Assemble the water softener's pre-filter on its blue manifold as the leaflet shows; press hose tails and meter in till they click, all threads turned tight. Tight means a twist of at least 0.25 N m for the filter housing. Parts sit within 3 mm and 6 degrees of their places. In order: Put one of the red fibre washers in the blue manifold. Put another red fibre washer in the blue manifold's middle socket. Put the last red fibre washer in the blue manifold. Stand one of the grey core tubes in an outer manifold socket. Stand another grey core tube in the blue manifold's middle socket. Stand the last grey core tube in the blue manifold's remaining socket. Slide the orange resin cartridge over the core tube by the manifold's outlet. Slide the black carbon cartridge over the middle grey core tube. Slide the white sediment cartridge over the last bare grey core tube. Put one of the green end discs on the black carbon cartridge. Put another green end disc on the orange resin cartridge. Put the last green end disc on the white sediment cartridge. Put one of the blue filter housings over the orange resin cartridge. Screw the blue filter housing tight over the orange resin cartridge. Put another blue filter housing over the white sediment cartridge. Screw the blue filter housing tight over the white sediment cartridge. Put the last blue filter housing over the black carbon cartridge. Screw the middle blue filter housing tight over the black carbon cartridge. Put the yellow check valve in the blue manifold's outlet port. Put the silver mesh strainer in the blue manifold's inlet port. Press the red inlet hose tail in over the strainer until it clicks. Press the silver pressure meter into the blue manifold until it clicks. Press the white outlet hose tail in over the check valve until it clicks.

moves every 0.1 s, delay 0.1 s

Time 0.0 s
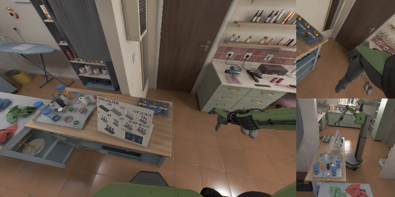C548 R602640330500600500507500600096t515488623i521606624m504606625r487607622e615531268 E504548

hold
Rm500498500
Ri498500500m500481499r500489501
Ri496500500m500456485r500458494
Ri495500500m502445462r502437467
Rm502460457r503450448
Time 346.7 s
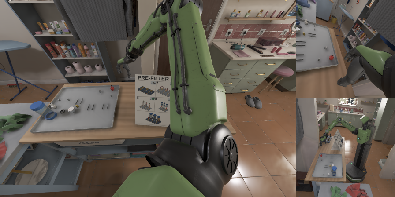C548 R456599398494600497419497559071t515504624i524590625m506589625r490540566e519510342 E451548

B500500585
R500499499 B500500584
B500500583
B500500581
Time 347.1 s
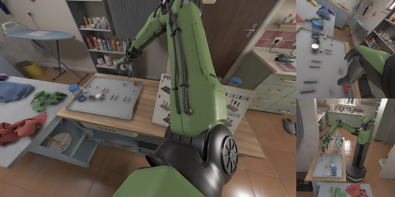C548 R456599398494600497419497559071t515504624i524590625m506589625r490540566e519510342 E451548

B500500578
B500500573
B500500569
B500500563
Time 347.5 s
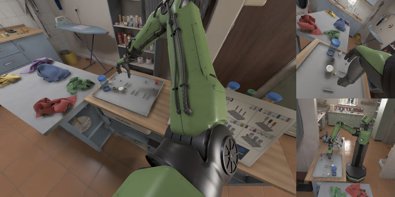C548 R456599398494600497419497559071t515504624i524590625m506589625r490540566e519510342 E451548

B500500556
R501500500 B500500549
B500500542
B500500533
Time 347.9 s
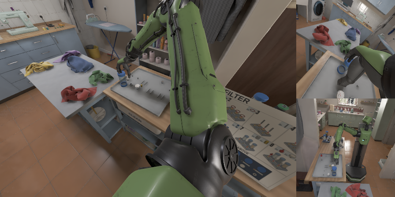C548 R456599398494600497419497559071t515504624i524590625m506589625r490540566e519510342 E451548

B500500524
R502499500 B500500515
B500500507
R502499500
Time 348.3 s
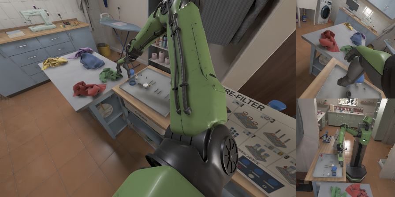C548 R457599398494600497419497559071t515504624i524590625m506589625r490540566e520511342 E451548

hold
hold
hold
R503498512501502499500
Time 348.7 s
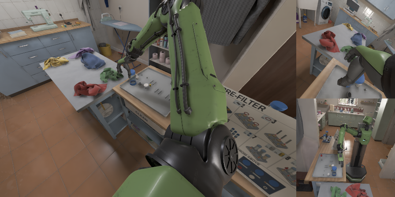C548 R457599398494600497419497559071t515504624i524590625m506589625r490540566e520511342 E451548

R507496526501503498500
R511495536501505497500
R513494539502506497500
R513494535502506498500
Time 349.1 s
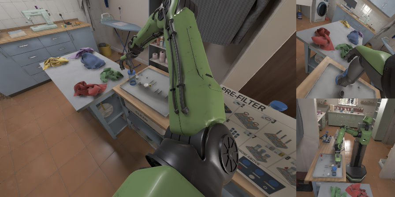C548 R460597409497600498422499563071t515504624i524590625m506589625r490540566e518514343 E451548

R510496527502505498500
R506502516501504498500
R503508509500503498500
R501507504500502499500
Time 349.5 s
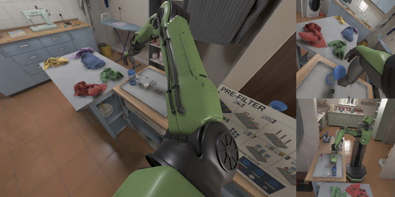C548 R464597419499600500427500568071t515504624i524590625m506589625r490540566e515518346 E451548

R499504501
hold
hold
hold
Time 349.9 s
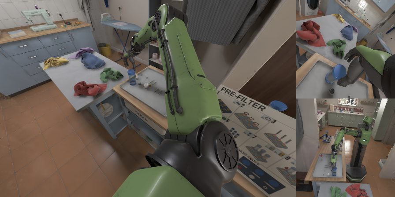C548 R464598420500600500428500569071t515504624i524590625m506589625r490540566e514520346 E451548

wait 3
R499500501
R500500501
R500500500500500500500
hold
hold
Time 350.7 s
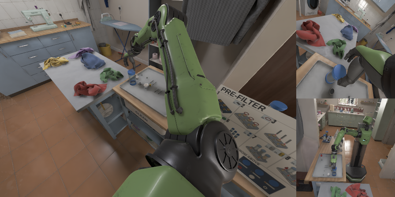C548 R464598420500600500428500569071t515504624i524590625m506589625r490540566e513520346 E451548

hold
R500500500
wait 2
R500507500500502500500
R500515500500504500500
R500519500500505500500
R499518500500505500500
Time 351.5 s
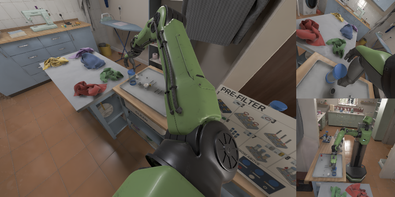C548 R465602420500600500430500572071t515504624i524590625m506589625r490540566e512522347 E451548

R499517500500505500500
R500515500500504500500
R500509500
hold
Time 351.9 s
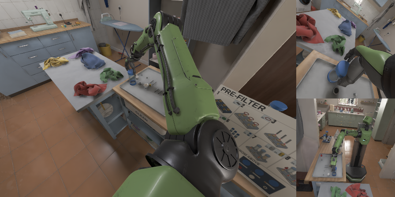C548 R464609420500600500435500576071t515504624i524590625m506589625r490540566e511524347 E451548

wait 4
R499500500
hold
hold
hold
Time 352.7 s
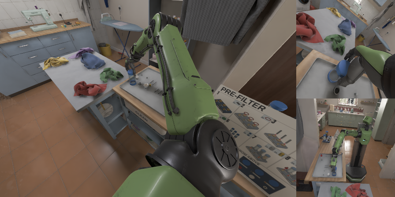C548 R464609420500600500435500576071t515504624i524590625m506589625r490540566e510524347 E451548

Rt500509500i500490500m500492500
Rt500512500i500486500m500488500
Rt500512500i500487500m500488500
Rt500502500i499499500m500499500
Rt501512499i499497500m500497499r500500498
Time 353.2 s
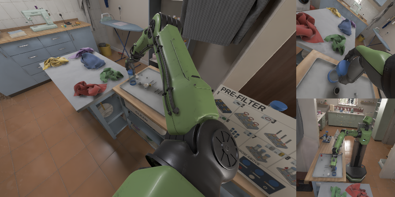C548 R464609420500600500435500576053t515512624i524579625m506580626r490540566e510524347 E451548

Rt501522496i499492499m500492497r500500497
Rt501525496i499488499m500489497r500500497
Rt501526495i499485498m499486497r500500497
Ri499484498m499485497r500500497
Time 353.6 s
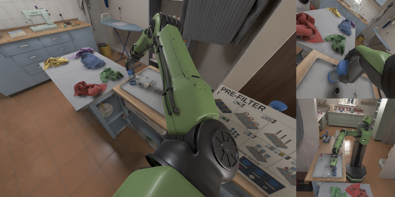C548 R464609420500600500435500576051t515515624i524580625m506581625r490540563e510524347 E451548

Rr500500497
Ri498486498r500500497
hold
Rt502527495m500487497r500501497
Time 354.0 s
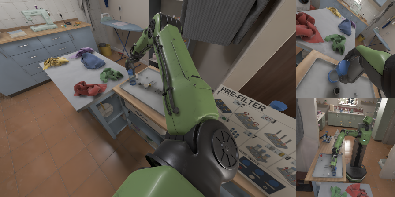C548 R464609420500600500435500576050t515514624i524578625m506580625r490540559e510524347 E451548

R500494499500499500500
R500486499500496500500
R498481496501494500500r500501499
R496481491501493501500
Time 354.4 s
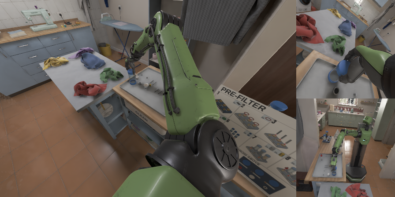C548 R464607420500600500433500574050t515514624i524578625m506580625r490541557e511523347 E451548

R493484482500491501500
R490484474499489501500
R488483467498487501500
R487482462498486501500
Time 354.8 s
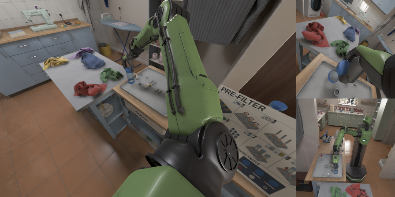C548 R461600413499600500424499565050t515514624i524578625m506580625r490542556e515517345 E451548

R489483464499487501500
R492486470499489501500
R496491480499493501500
R499496491
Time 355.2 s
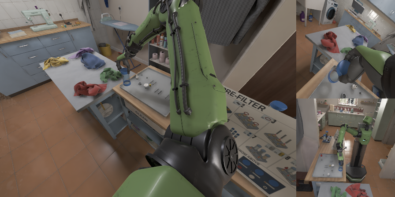C548 R457593399498600499413499550050t515514624i524578625m506580625r490542556e519509341 E451548

hold
hold
R500499500
B500500499
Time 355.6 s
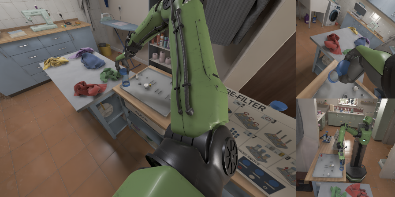C548 R456593397497600498412499548050t515514624i524578625m506580625r490542556e520508340 E451548

B500500493
B500500484
B500500474
B500500465
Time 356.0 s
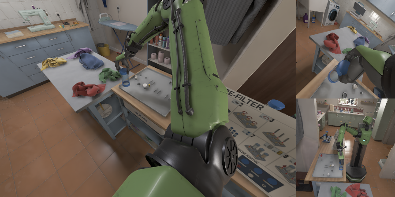C548 R456593397498600498412499548050t515514624i524578625m506580625r490542556e521508340 E451548

R501499500 B500500457
R501500500 B500500450
R501500500 B500500444
R501500500 B500500437
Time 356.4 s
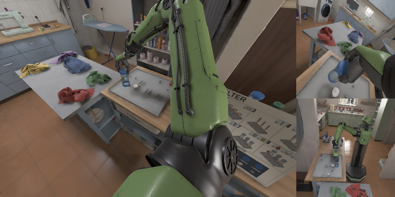C548 R456593397497600498412499548050t515514624i524578625m506580625r490542556e520508340 E451548

R501499500 B500500431
B500500427
B500500423
B500500420
